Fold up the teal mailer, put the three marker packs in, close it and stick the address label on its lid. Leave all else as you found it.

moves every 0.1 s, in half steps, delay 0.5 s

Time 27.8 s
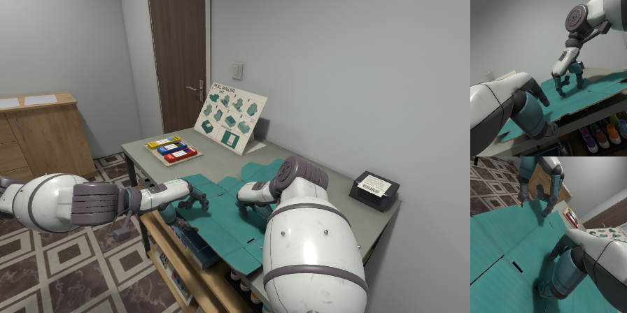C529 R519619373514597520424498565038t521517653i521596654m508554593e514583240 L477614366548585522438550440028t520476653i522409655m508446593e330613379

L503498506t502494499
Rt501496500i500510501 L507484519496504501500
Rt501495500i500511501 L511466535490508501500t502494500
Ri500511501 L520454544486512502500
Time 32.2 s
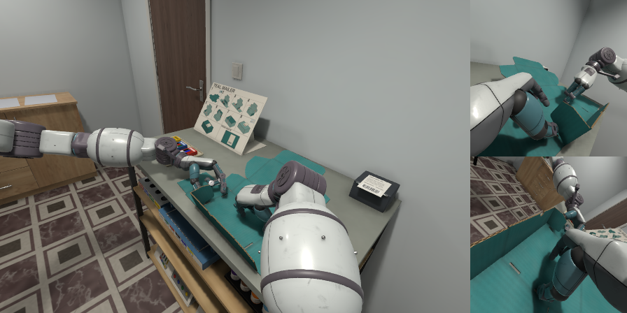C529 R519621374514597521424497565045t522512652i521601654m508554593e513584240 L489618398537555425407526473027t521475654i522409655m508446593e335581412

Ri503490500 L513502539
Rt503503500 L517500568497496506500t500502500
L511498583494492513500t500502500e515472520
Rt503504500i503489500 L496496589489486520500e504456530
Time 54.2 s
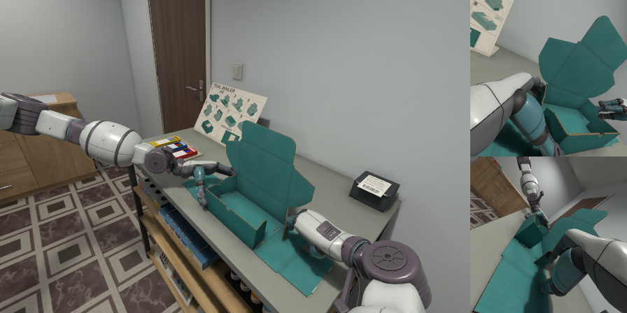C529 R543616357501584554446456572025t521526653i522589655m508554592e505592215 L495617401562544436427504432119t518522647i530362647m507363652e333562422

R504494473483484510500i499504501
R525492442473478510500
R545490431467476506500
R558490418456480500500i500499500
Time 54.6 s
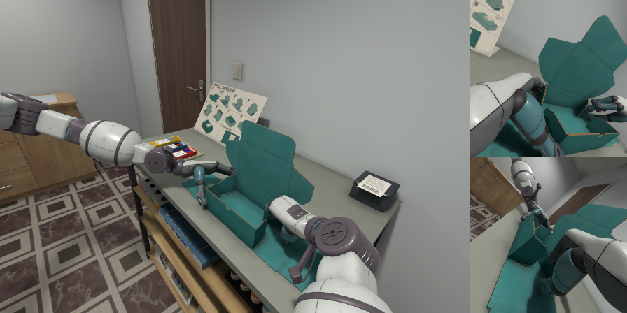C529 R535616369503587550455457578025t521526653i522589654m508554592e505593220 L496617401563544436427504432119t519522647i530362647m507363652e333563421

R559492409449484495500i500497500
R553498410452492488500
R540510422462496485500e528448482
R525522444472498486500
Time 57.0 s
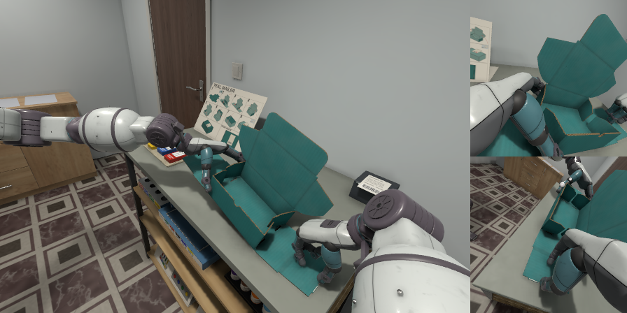C529 R551620336504600495440506580021t521528653i523585654m508554592e520572220 L501596394546577455426505433119t517522647i530362647m507363652e343570419

L565456431537500535500e667428470
Ri498511501 L564466433535500534500
L555476442530500528500
Ri498511501 L523496479512498513500
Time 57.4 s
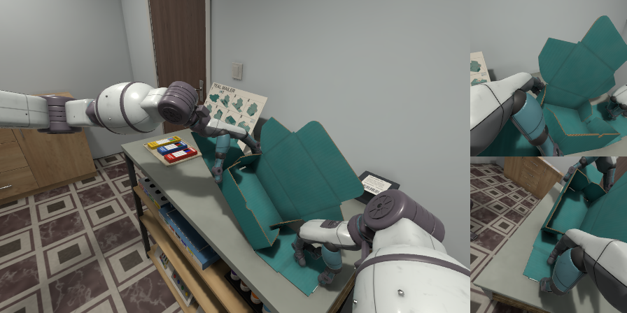C529 R551620336504600495440506580022t521528653i523586654m508555593e520572220 L510582385526594478425505434119t517522647i530362647m507363652e371559421

Ri498511501 L487512520491500493500
Ri498511501 L458528552475500481500e400544536
L448538563470500474500e372554537
L450544561468500472500e365558530
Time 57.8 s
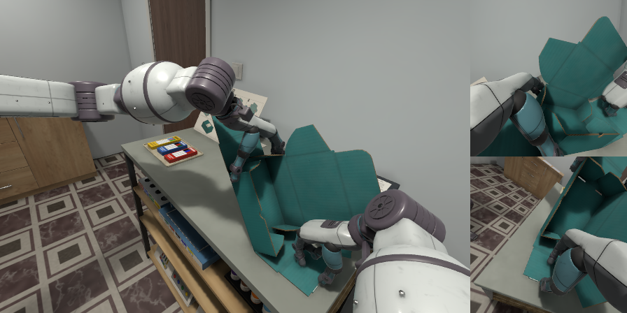C529 R551620335504600495440506580022t521528653i522586654m508555593e520572220 L521574373504600501424504435119t517522647i530362647m507363652e401546414

R500514502i498511502 L453548557466500472500e363560520
R504496503500494502500i498512502 L457552552466498472500e368556510
R509474505504490503500 L457558552468498472500
R516448498509492507500 L460564550468500472500
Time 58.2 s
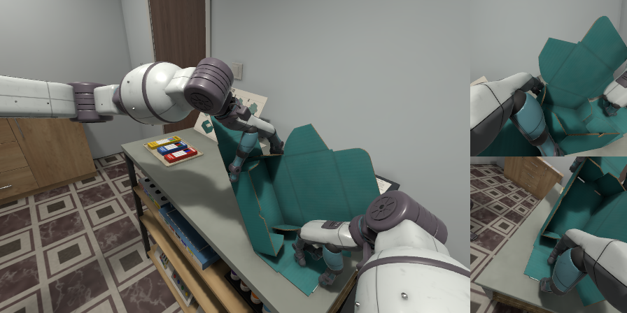C529 R551620335504600495440506580023t521528653i522587654m508555593e520572220 L515577379514598490424505435119t518522647i530362647m507363652e387552418

R524430483513496510500i501494499 L460564546468500472500
R535426459518498514500i501491499 L461568538468500472500
R547436443520500517500i501491499 L464570533468500472500
R561478429523500521500 L472574530468500472500e427530480
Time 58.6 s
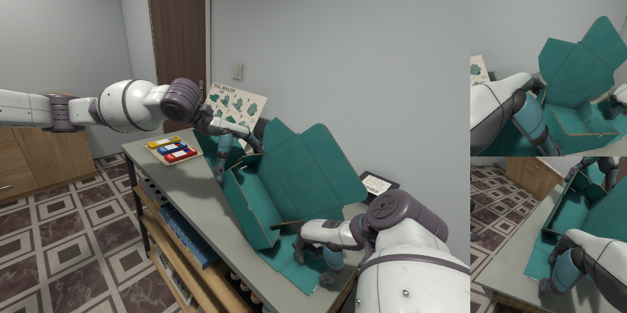C529 R552618336502600497437504578028t521528653i521598656m508555593e520571221 L507587389533589469425505434119t519522647i530362647m507364652e360563421

R567526429525500523500 L477574527470500474500e443522483
R546564450523500521500 L481570523473500477500e460514487
R520572481518500516500 L484562518477500479500e475504495
R500552500509500509500 L490552513480498483500
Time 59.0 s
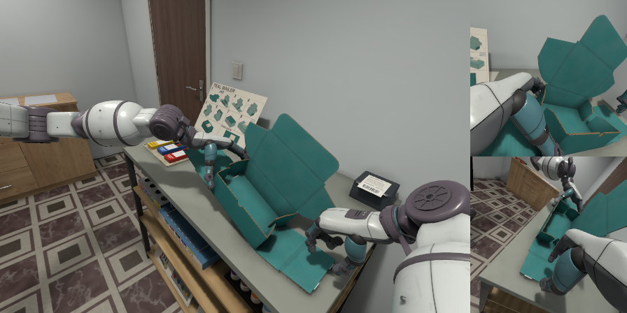C529 R558604330494599509436489576025t521527653i522591655m508555593e521568216 L500599396548573451426504433119t520522647i530362647m507364652e339572418

R496526501503500504500 L491550511484498486500e498496502
R500502500 L495530507491498491500
hold
hold
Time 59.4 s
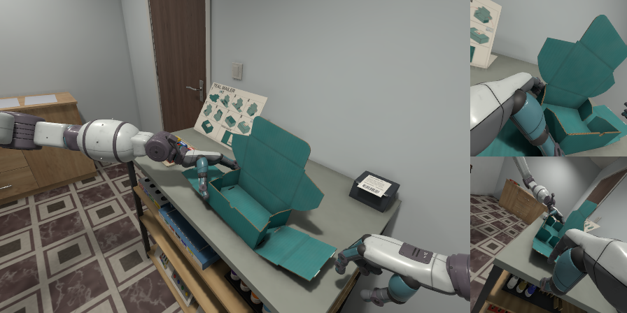C529 R567612320480595525439468572024t521527653i522589655m509555593e518572213 L497611400559553439426504433119t519522647i530362647m507364652e331574415

hold
hold
hold
hold
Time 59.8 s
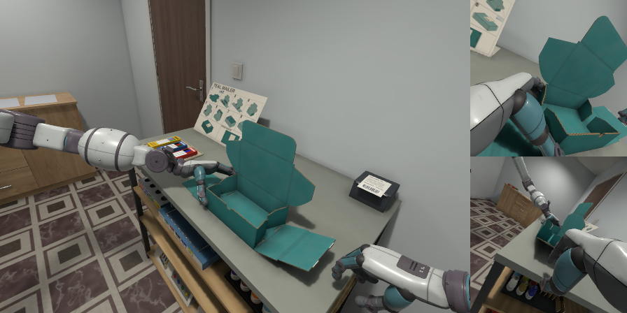C529 R566615321478594526440466572024t522527653i522589655m509555593e518574214 L496617401563544436427505431119t520522647i531362647m507364652e330574416

L500500500500500500500
Lt498486503i499508502m499511501
hold
hold
L500500500
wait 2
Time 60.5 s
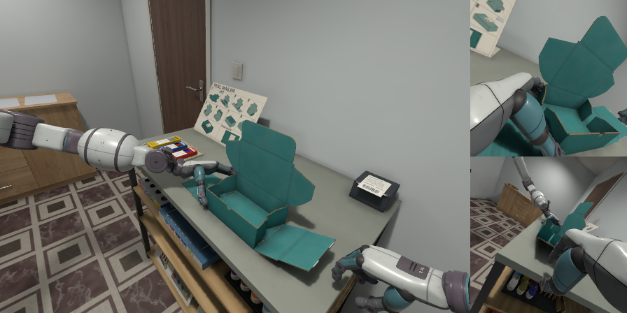C529 R566615321478594526440466572024t522527653i522589655m509555593e518574214 L496617402563544436427505432119t520522647i530362647m507364652e330574416

hold
R500506512511496509500 L500504500t498491503i500507503m500509502
R497512525520494517500 L502508498498500502500t499497501i500502501m500503501
R487510536519494518500 Lt500500499i500500499m500499500
R477496537512496513500 Lt500500499i500500499m500499499
R474472532509498507500 L500506500t499501499i499499499
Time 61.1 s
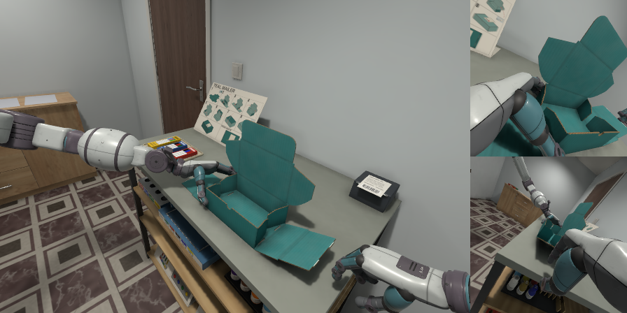C529 R566615321478594526440466572024t522527653i522589655m509555593e518574214 L496617402563544436427505432119t520521647i530362646m507363651e330574416

R477460523507500505500 Lm500500499
R486468514 Lt498501500i499499499m499499499
Lt497501499
Lt496500500m500499499
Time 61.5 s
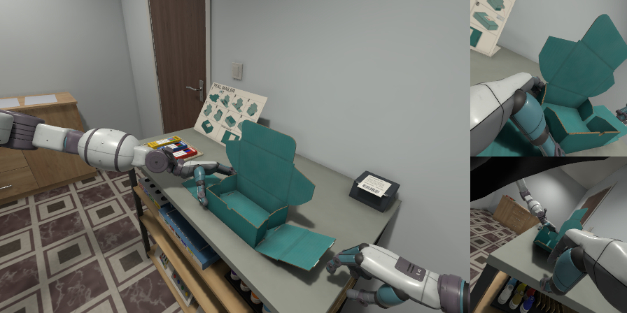C529 R563615327467587536441451565024t522527653i522589655m509555593e516578222 L496618401563544436427504432119t521523646i531360645m508361651e330574416

Lt497500499
Lt499499500
Li500503501
R497494504
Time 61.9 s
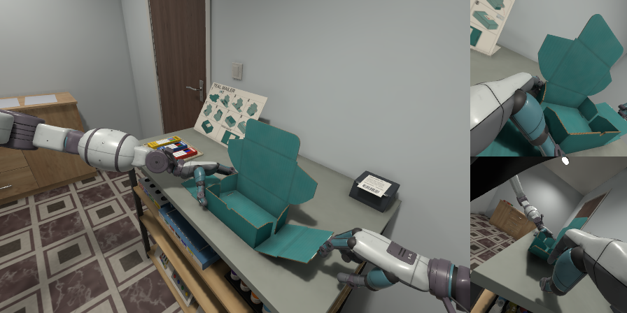C529 R560609330465586538442448563023t522527653i522588655m509555593e516579222 L496618401563544436427504432119t521525645i530357643m507359649e331574416

R484476518502500502500
R470460532e502496500 Lt500498500i500503501
R458450546e503496504 Lt500498501i500504502
R451450553e503498510
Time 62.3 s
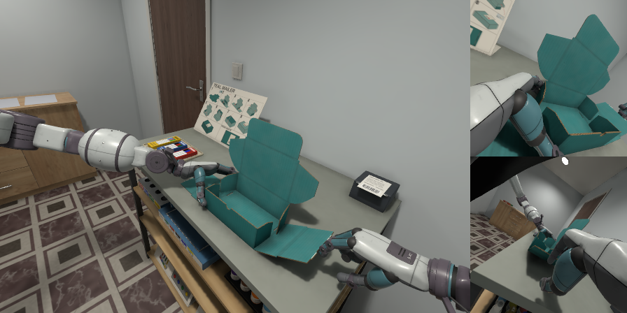C529 R560609330465586538443448563023t522527653i522588655m509555593e516579222 L496618401563544436427504432119t519526644i530356643m507359649e331574416

R445456560498500498500e502502516
R442466564496500497500i500501499e501502520 Li500504502
R440474566e499504526 Lt500497501i500504502
R440482564e498508529 Li500505502
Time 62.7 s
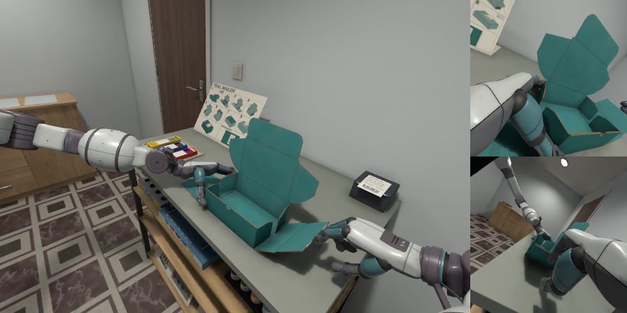C529 R555602336465585539443447563023t522527653i522588655m509555593e516578222 L496618401563544436427504432119t519525644i530356643m507359649e331574416

R440494564500500500500
R442510564i500502501 Lt500497501
R451534557
R459556544500500498500
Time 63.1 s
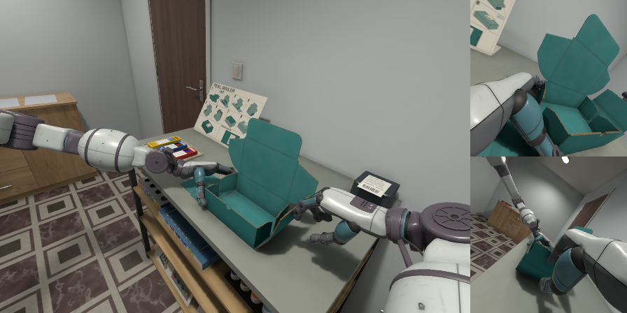C529 R544594349466587537442450564023t522528653i522587654m508555593e517578226 L496618402563544436427504431119t519526644i530357643m507359649e330574415

R477562523495500495500i499501500 Li499504502
R489554508493500493500 Lt500497502
R498530498
R500512498498500498500i500498500
